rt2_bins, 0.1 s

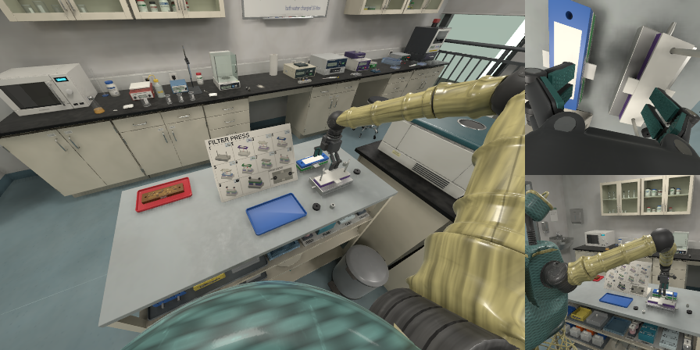R 743 -509 93, -1 0 -100, -98 -19 1, 112. Base. Head -14 44. Camera 131 -20 686, 70 -17 -70, -24 -97 0

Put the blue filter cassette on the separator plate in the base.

0 145 131 131 128 128 128 0 128 128 128 128 128
